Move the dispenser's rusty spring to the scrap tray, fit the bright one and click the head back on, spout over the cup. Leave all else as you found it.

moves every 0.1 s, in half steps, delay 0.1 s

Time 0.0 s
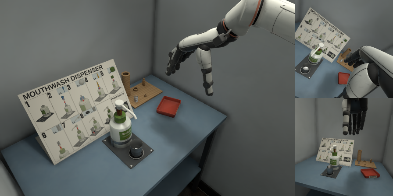C539 R534600398500600500431500573136t521485675i530648677m506649678r482650673l460647646e585547278

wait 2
Ri501500500m501500500r500485502l500497502
Ri503500500m502500500r501441491l502469509
Ri503500500m503500500r502417458l509424494
Rr503432425l510415454
Rr502470436l506448436
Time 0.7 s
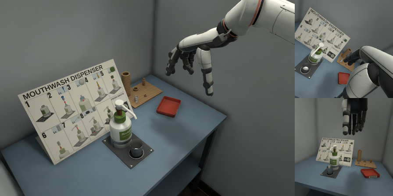C539 R534600398500600500431500573136t521485675i533648677m508649678r484572645l467586649e585547278

Rl501487452
R500500500r501500492l500500482
Ri501498501r501500497l501501492
R487502500500506500500t500506501i501491501m500494500l501501495
R468504501500516500500t500511502i500486501m500488500
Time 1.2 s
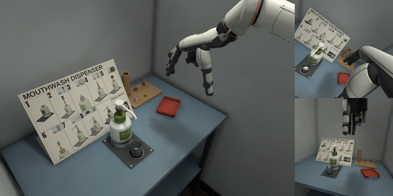C539 R533600398500600500432500573136t521484675i534647678m509649678r486557594l470554586e585547278

R450506500500526500500t500512501i500489500m500488500
R437508500500532500500t500512500i500490499m500488500
R433508501502534501500t500510500i500489500m500488500
R430508502502534501500t500511500i500488500m500488500
R431508500502534501500t500511500i500487500m500488500
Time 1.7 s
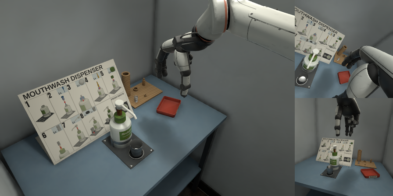C539 R518602398500600500454500589102t521503677i534626678m509628678r486557594l470555585e586547280

R432510503502534501500t500510500i500488500m500488500
R433512501502534501500t500510500i500488500m500488500
R433514501500534500500t500510500i500488500m500488500
R433514501500534500500t500510500i500495500m500488500
R434514503500534500500t500510500i500496500m500495500
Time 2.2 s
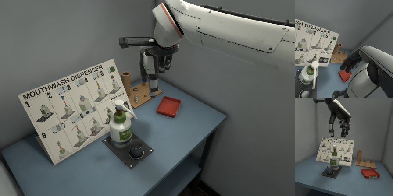C539 R499606399501600500486500599066t522520677i534606678m509609678r486557594l470555585e581546290

R433516501500534500500t500499500i500499500
R435518501500534500500t500506499i500493499m500496499r500501498l500500499
R435520501500534500500t500502500i500499500m500498500r499500500l501500500
R437524502500534500500t500505500
R448528501499530502500t500509499i500497500m500496499r500500499l500500499
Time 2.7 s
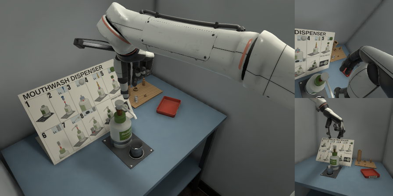C539 R481610399501600500519500598053t522528677i534602678m509603678r486557593l470555584e564549302

R464530502499524502500t501519496i499491498m500491497r500500496l500500496
R483520501500516500500t500499500i500501500m500501500r500500501l500500501
R494508498l501500502
R501500498
hold
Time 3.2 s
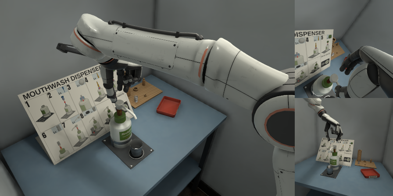C539 R474616399500600500535500594049t522531676i534602678m509602677r486557594l470555585e553554308

hold
hold
hold
R504496499
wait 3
R502520507t500504500i500497500m500497500
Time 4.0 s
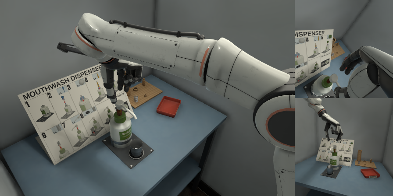C539 R474616400500600500534500594052t521530676i534603678m509603678r486557594l470555585e553554308

R499544516t500505500i500495500m500496500
R498558520t500505500m500496500
R499552516i500499500m500499500
R502542509t501512498i499495499m500495499r500501497l500501497
R503528503t500502500i500499500m500499500r500500499l500500499
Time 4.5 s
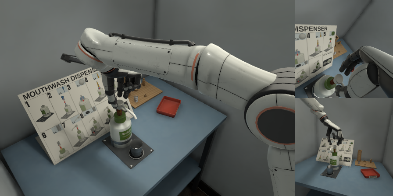C539 R473627403501600500534500594042t522535676i534598678m509599678r486557594l470555585e551555311

R502512501t500510498i500494499m500495499r500500498l500500498
Rt499495501i501502501m500501501r500500502l500500502
Rt499495501
Rt499495502i500502501m500499501
Rt500499500m500495500
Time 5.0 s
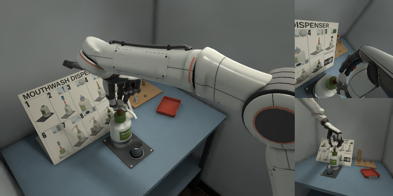C539 R473631404500600500534500594037t521538676i534596678m509597678r486557594l469556584e550556311

hold
Rm500495500
Rm500495500
Rt500499500m500495500
Rm500495500
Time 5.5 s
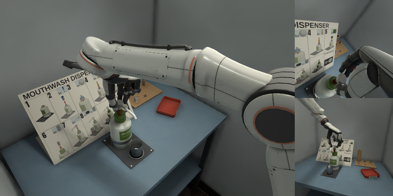C539 R473631404500600500534500594034t521538676i534596678m509590678r486557594l469556585e550556311

Rt501504500i500496499m500498499l501500499
Rt502517497i499490498m500493497r500500496l501500497
R502500499t503527492i498485496m500488494l501501496
Rt501520494i499491497m500489495r500500496l501501496
Rt500519495i499491498m499487495r500500496l501501496
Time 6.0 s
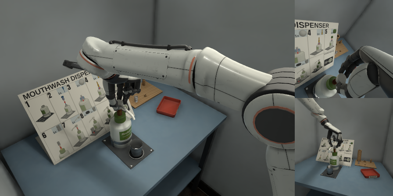C539 R473631404500600500534500594025t523542676i533590677m509587678r486557591l470556582e550556311

Rr500500496
Rr500501496l500501497
Rr500501496l500501497
R502498499
R502490499r500501496l500501497
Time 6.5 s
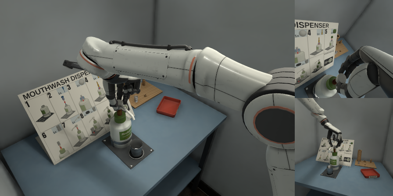C539 R473631404500600500534500594024t522542676i533590677m508586678r486558585l470558577e550556311

R502480501
R502474501t500521493i499491497r499501497l500501497
R502468499t500524492i498489496m500485493r499502498
R502470499t500527491i498487496m500484493
R499478498t500520494i499491497m500487494r500502499
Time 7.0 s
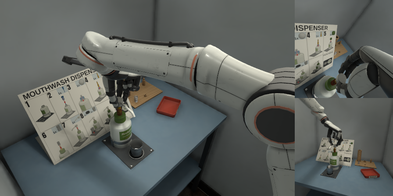C539 R473626404500600500534500594024t522543676i533589677m509586678r486559580l469559573e551555311

R491480489t500519495i499492498m499488495
R480482477
R465502462
R448526449
R444548444t500521493i499491497m500487494
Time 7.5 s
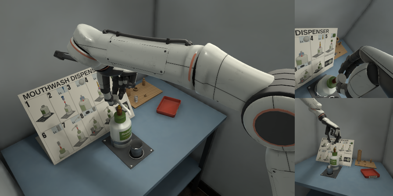C539 R468623399500600500534500594024t522542676i534590677m508586678r486561579l469559572e549556310

R447558447t500524493i498489497m500486494
R454568451t500527491i498488496m499484493
R459574456t501529490i498487496
R465580462
R470584468
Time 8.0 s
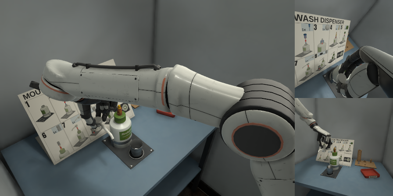C539 R454640385501600501535499594024t521543676i534589677m508586678r486561579l469559572e540560308

R477588472
R482592478
R488590486
R493590489
R498572493
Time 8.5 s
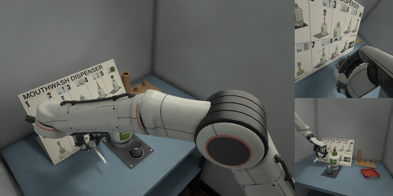C539 R447664379501600500534499594023t522543676i534589677m508586678r486561579l469559572e531566309

R501550496
R500530500499500502500
R502520501t500525492i498489496m500485493
R502512501t499518495i498492498m500488495r499501499
R502510499
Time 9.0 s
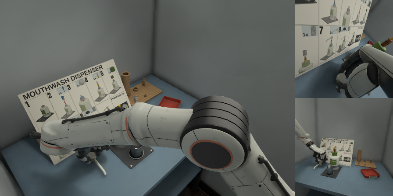C539 R446678378500600500534500594023t521543676i534589677m508586678r486561579l469559572e527570310

R502508499
hold
Rt500521494i499491497m500487495
Rt500519494i499492497m500488495
Rt500515496i499494498m500491496
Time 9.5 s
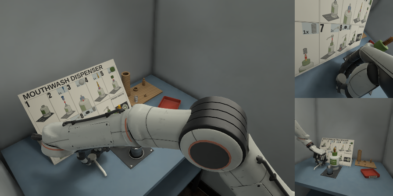C539 R446680378500600500534500594024t521542676i533589678m509586678r485561579l469560572e526570310

Rt500505499i499498500m500497499
Rt500499500i500501500m499500500
Rt500499500i500501500m500501500
Rt500498500i500502500m500502500
Rt500498500i500502500m500502500
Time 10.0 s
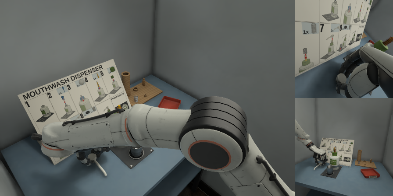C539 R446680378500600500534500594028t521540676i533591678m509588678r485561579l469560572e526570310

Rt500495500i500506500m500507500r500499502l500499502
Rm500509499
Rt500498500i500503500r500497508l501497507
Rm500503500r500498505l501499504
R502496501r500498509l501498507
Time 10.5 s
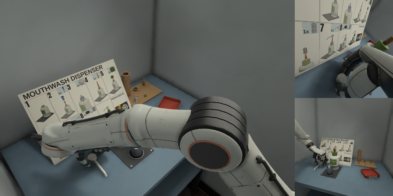C539 R446680378500600500534500594040t521536676i533597678m509598677r485559585l469557577e526570310

R502488501r500499507l501499506
R502476501r500499506
R502464501
R504452501t501502500i500499500m500497500r500500501l501500501
R506432502t501504500i500497500m500495500
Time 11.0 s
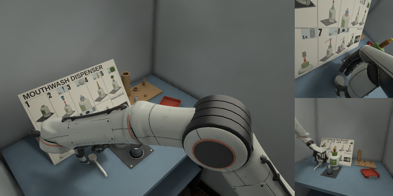C539 R446675378500600500534500594040t521536676i533597678m509598678r486557593l470556584e528569310

R507412504i500497500
R510402509t500503500i500497500
R516404515t500503499i500499500m500498499
R523408521t500500501m500499500
R529410528t500502500i500499500m500498500
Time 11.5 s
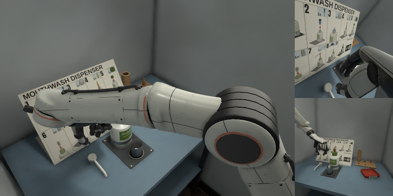C539 R449651380500600500534500594030t522541676i533593678m509592677r486557594l470556584e535563308

R537414536t500509498i500496499m500495499r500501496l500500497
R544422542t500502500i500501500m500499500r500500501l500500501
R550430548t500497501i500500501m500502501r500500501l500500501
R555440554i500501501
R562454558
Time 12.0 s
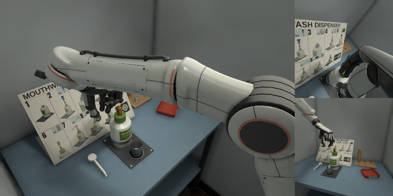C539 R460630391500600500534500594028t522542676i533592678m509591678r486557594l470556584e543558309

R562470558
R552496549
R536516534
R519530514
R507534504
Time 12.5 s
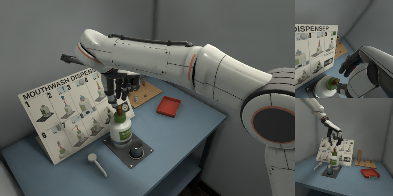C539 R473628404500600499534501594030t522541677i533592678m509592678r486557594l470556584e550556311

R502536499
R501536498
R502532499
R502526499
R502514499
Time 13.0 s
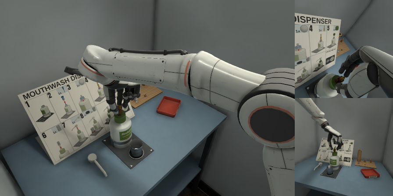C539 R473637404500600500534500594030t522541677i533592678m509592678r486557594l470556584e549556312

hold
hold
Rt500504500i500497500m500496500
Rt500506500i500495500m500494500
Rt500506500i500495500m500494500
Rt500505500i500495500m500494500
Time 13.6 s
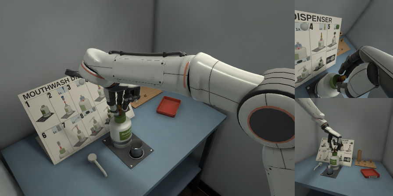C539 R473639404500600500534500594021t522545677i533588678m509587678r486557594l470556584e549557312

Rt500505500i500495500m500494500
Rt500505500i500495500m500494500
Rt499502500i500494500m500494500
Rt500502499i500499500m500498499
Rt500510497i499497498m500496497r500500498l501500499
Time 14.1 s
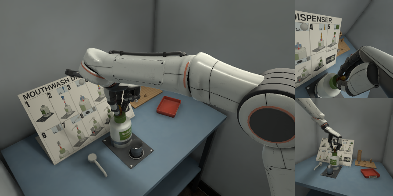C539 R473638404500600500534500594011t522548677i534582679m509580679r486557594l470556584e549556312

Rt501517494i499495497m500493495r500500496l501500496
Rt501521493i498492497m500491495r500500496
Rt501519494r500500496l501501496
Rt501517494i498491497m499490496r500500496l501501496
Rr500501496
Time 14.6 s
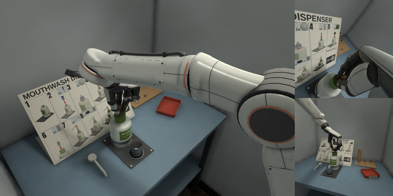C539 R473639404500600500534500594008t522552676i533582678m509581678r486557588l470556580e549557312

Rr500501496l500501497
R502494499r500501496l500501497
R502474499
R502450501r500501496l500501497
R502434501
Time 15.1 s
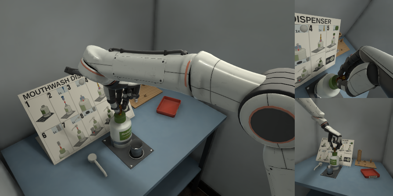C539 R473635404500600500534500594008t522552676i533582678m508580678r486558583l470558575e549556312

R506436502
R517458513r499502499l500501499
R531484530
R550512548
R565530561
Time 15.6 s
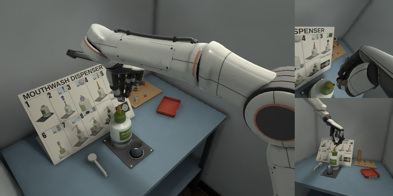C539 R477625409500600500534500594008t522552676i533582678m508580678r486560580l469559572e551556312

R572540567
R574544568
R572546565
R570548565
R568552564
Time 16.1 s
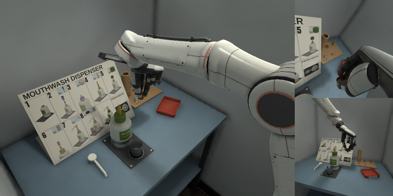C539 R495636427500600499534501594008t522552676i533582678m508580678r486560580l469560572e556556317

R568554564
R568554564
R568554564t500517495r500501499
R565556561
R565558561
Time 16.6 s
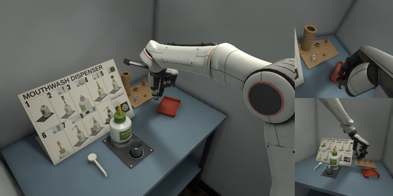C539 R512650443500600499534501594008t522552676i533582678m508580678r486560580l469560572e558559326

R563560561
R562562558
R551562547
R536556534
R518546518
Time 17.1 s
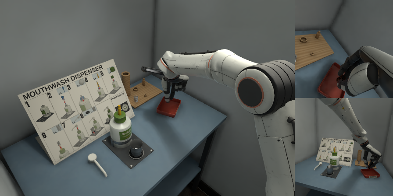C539 R529668460500600498534501594008t522552676i533582678m508580678r486561579l469560572e560566338

R505538504
R501532498
R501528498
R499518498
hold
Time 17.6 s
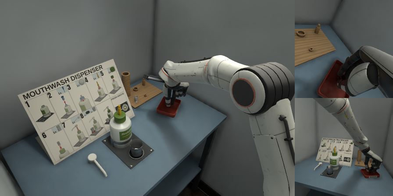C539 R530678462500600499534500594008t522552676i533582678m508580678r486561579l469560572e560569343

hold
hold
Rt500509498i499496499m500495498
Rt500501500i500499500m500499500
Rt500499500i500501500m500501500
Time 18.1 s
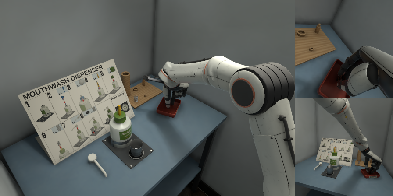C539 R530678462500600500534500594009t522551677i533582678m508580678r486561579l469560572e560569343

Rt500499500i500502500m500502500
Rt500499500i500502500m500502500
Rt500498500i500503500m500503500
Rt500494499i500506499m500508499r500498505l501498504
Ri500505500l500498504
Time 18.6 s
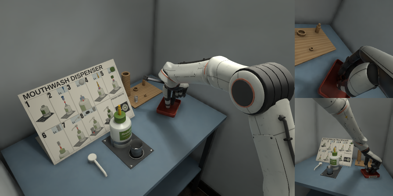C539 R530678462500600500534500594016t522548677i534586678m508584678r486561579l469559572e559569343

Rt499497500i500502500m500504500r500496506l501497508
Rr500498507l500499505
R501492498r500499506l500500504
R501482498r500501505l501500502
R501470498r500500503l501500502
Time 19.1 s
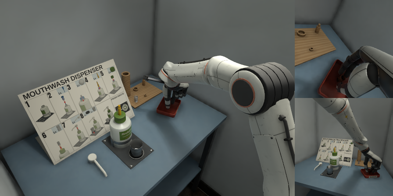C539 R530678462500600500534500594024t521544677i534589678m508590678r486557590l469557581e560569343

R501460498r500500503l501500502
R489454501500498500500t500495500i500506500m500505500l500500502
R465452506500494500500t500494500l500499502
R438456513500492500500
R413466518500490500500m500502500l501499501
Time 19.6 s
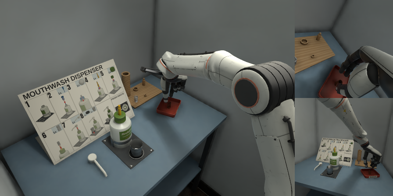C539 R527668463500600500533500595032t521540677i533593678m509593678r486557594l469556584e560567340

R400476520500490500500
R393484522500488500500
R395494523500488500500
R398506521499490502500
R413516518501490502500
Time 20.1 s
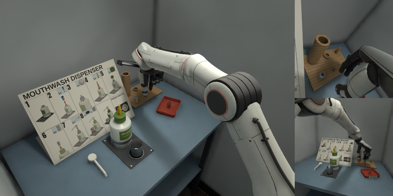C539 R497662469501600499522501597036t521538677i534595678m509595678r486557594l470555585e548579347

R443524510501492502500
R471520506
R491508503503498503500
R502498501
hold
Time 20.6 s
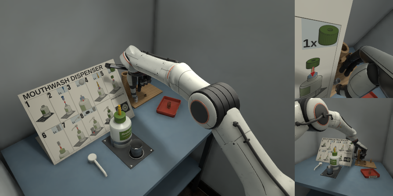C539 R486667471500600500518500598036t521538677i534595678m509595678r486557594l470555585e541589352

hold
R502520499500500500500t500504500i500496500m500496500
R504542499t500506499i500499500m500498499r500500499l500500499
R504546499t500503500m500498500r499500500l500501500
R502532499t500503500i500499500m500499500r499500500
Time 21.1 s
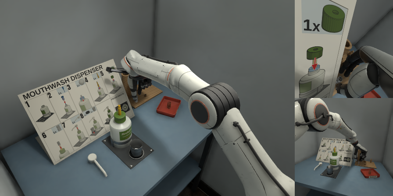C539 R486673471500600499517500598029t521542676i534593678m509593677r486557593l470555584e541590352

R501516498t501508498i499495499m500495499r500501497l500501498
Rt500501500i500501500m500499500r501500500l501500500
Rt500497500i500500501
Rt499498501i501500501m500499501
Rt500503500i500496500m500496500
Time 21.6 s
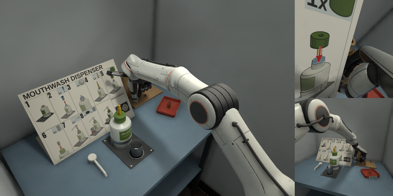C539 R486676471500600500517500598027t521543676i533592678m509591678r486557593l470556584e541591352

Rt500504500i500494500m500495500
Rt500504500i500494500m500495500
Rt500503500i500495500m500495500
Rt500503500i500494500m500495500
Rt500503500i500494500m500495500
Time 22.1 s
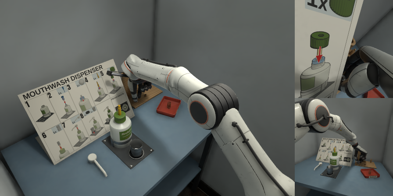C539 R486676471500600500517500598014t522549676i534584678m508583678r486557594l470556584e541591352

Rt500499500i500499499m500495500
Rt500501500i500497499m500499500
Rt501508497i499495498m500498498r499500499l500500499
Rt501514496i498492498m500496497r500500496l500500496
Rt501514496l501500496
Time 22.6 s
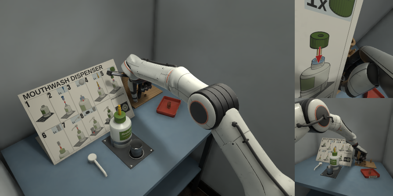C539 R486676471500600500517500598010t522550676i534581678m509580678r486557593l470556584e541591352

Rt501512497r500500496l501501496
Ri499492497r500500496l501501496
Rm500495498r500500496
Rr500501496l500501497
Rr499501496l500501497
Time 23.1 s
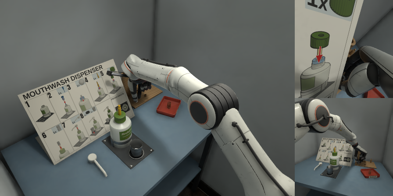C539 R486676471500600500517500598008t521551676i534581678m509580677r486557586l470557577e541591352

R501496498
R501488498r499501497l500501497
R501476498
R502464499r500502498l500501498
R501454496
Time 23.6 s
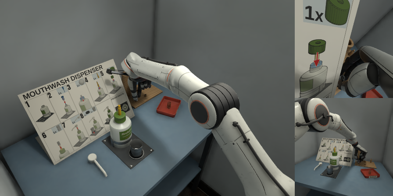C539 R486673471500600500518500598008t521550676i534581678m509580677r486558581l469559573e541590352

R496442478500502500500m500496498r500502498
R490432455500504500500
R488430434500506500500t502513496m500495498r499502499
R486430423498506499500t502515495i498491497
R484430414499506498500t502517495m499494497
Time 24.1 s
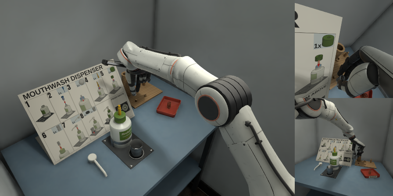C539 R484657461499600500521500598008t521551676i534581678m509580677r486561580l469559572e543580345

R482434413499506498500i497490497m499493497
R483438411498506499500t502517495
R483438411496508499500i497489496
R481438409496508499500
R481442409497506497500
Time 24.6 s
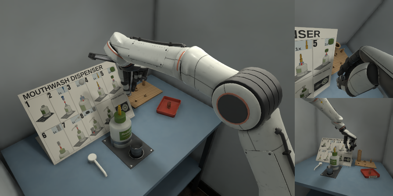C539 R479639437499600501527499596008t521551676i534581678m508579677r485561580l469559572e546566329

R484444407497506497500
R482446407496506499500
R482450407498506499500
R483460409498506499500
R487478431
